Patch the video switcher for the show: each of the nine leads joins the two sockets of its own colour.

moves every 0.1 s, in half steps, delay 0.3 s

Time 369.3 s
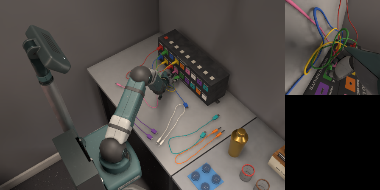C552 R528862566578551535459499591006t515531624i515561625m507545563e480758478

R506500503
R506500501
R506500499500502500500
R508500499
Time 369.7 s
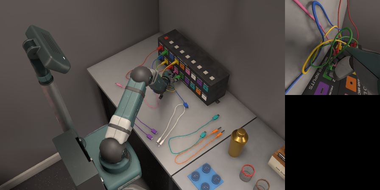C552 R529862567578551535460499591006t515531624i515561625m507545563e481759478

R508500499
hold
hold
hold
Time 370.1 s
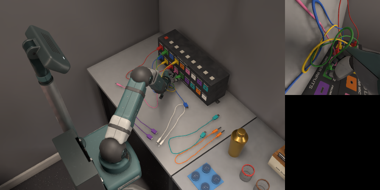C552 R530862566579551535460499592006t515531624i515561625m507545563e481759478

R508500499t502519494i504480493
R510500497500502500500t502520493i504479492
Rt502521493
R508500499i502478491
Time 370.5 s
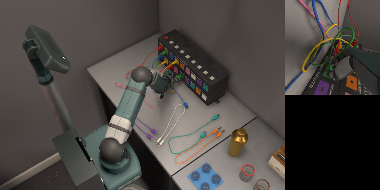C552 R530862566579551535460499592006t515531624i516561625m507545563e481759478

hold
hold
R512502500500502500500t501521492i501477490
R518502500
Rt500523492i497477490
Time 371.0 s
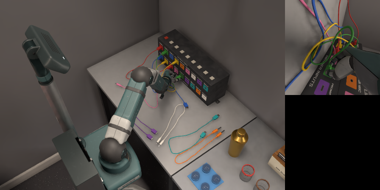C552 R531862566579551534461499592006t517532624i519561626m507545563e482759478

Rt505523491i490479490
Rt509522492
R511494506t512521492
Rt512522492i501477490
